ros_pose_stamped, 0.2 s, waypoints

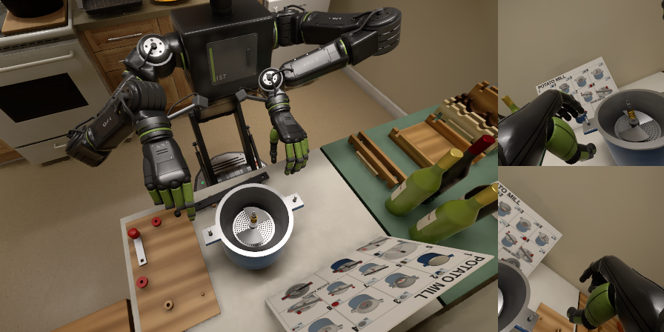R 525 -270 317, 39 -4 -92, 92 2 39, 31, tips 15 15 124, 15 79 125, 7 44 74, -10 40 66, -22 39 59. L 460 -10 229, 42 -24 -88, -91 -11 -40, 56, tips 15 -11 124, 21 -82 125, 4 -82 125, -13 -83 122, -28 -85 109. Base. Camera 775 -247 759, -53 24 -81, 40 91 0
right_pose: {position: {x: 0.5249, y: -0.2698, z: 0.3167}, orientation: {x: 0.688, y: 0.698, z: 0.123, w: 0.157}}
right_gripper: {position: 0.0315}
right_thumb: {thumb_x: 0.0147, thumb_y: 0.0148, thumb_z: 0.1242}
right_index: {index_x: 0.0149, index_y: 0.0787, index_z: 0.1250}
right_middle: {middle_x: 0.0066, middle_y: 0.0439, middle_z: 0.0737}
right_ring: {ring_x: -0.0101, ring_y: 0.0399, ring_z: 0.0661}
right_little: {little_x: -0.0217, little_y: 0.0392, little_z: 0.0593}
left_pose: {position: {x: 0.4597, y: -0.0103, z: 0.2293}, orientation: {x: -0.704, y: 0.666, z: -0.241, w: 0.058}}
left_gripper: {position: 0.0555}
left_thumb: {thumb_x: 0.0149, thumb_y: -0.0114, thumb_z: 0.1244}
left_index: {index_x: 0.0206, index_y: -0.0816, index_z: 0.1254}
left_middle: {middle_x: 0.0038, middle_y: -0.0822, middle_z: 0.1255}
left_ring: {ring_x: -0.0128, ring_y: -0.0826, ring_z: 0.1215}
left_little: {little_x: -0.0278, little_y: -0.0850, little_z: 0.1093}
base: {forward: 0.0000, left: 0.0000, turn_left: 0.000}

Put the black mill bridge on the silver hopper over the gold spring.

right_pose: {position: {x: 0.4826, y: -0.2949, z: 0.3315}, orientation: {x: 0.687, y: 0.694, z: 0.123, w: 0.176}}
right_gripper: {position: 0.0319}
right_thumb: {thumb_x: 0.0148, thumb_y: 0.0145, thumb_z: 0.1242}
right_index: {index_x: 0.0149, index_y: 0.0789, index_z: 0.1250}
right_middle: {middle_x: 0.0067, middle_y: 0.0434, middle_z: 0.0734}
right_ring: {ring_x: -0.0101, ring_y: 0.0400, ring_z: 0.0654}
right_little: {little_x: -0.0213, little_y: 0.0391, little_z: 0.0589}
left_pose: {position: {x: 0.4301, y: -0.0460, z: 0.2044}, orientation: {x: -0.705, y: 0.664, z: -0.248, w: 0.032}}
left_gripper: {position: 0.0558}
left_thumb: {thumb_x: 0.0150, thumb_y: -0.0119, thumb_z: 0.1244}
left_index: {index_x: 0.0205, index_y: -0.0818, index_z: 0.1254}
left_middle: {middle_x: 0.0039, middle_y: -0.0818, middle_z: 0.1255}
left_ring: {ring_x: -0.0128, ring_y: -0.0828, ring_z: 0.1216}
left_little: {little_x: -0.0276, little_y: -0.0852, little_z: 0.1093}
base: {forward: -0.0002, left: 0.0001, turn_left: 0.000}
